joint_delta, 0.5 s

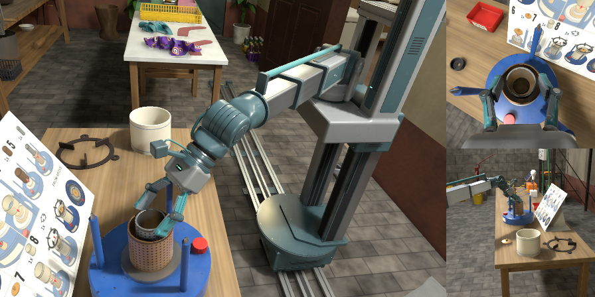R joints -46 94 158 161 -16 -52 -157, 731 633 177, 62 33 -71, 47 -88 0, 67. Torso joints 593. Camera 723 1082 637, -21 -81 -55, -98 18 10

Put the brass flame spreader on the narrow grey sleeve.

R501519500500505482492502
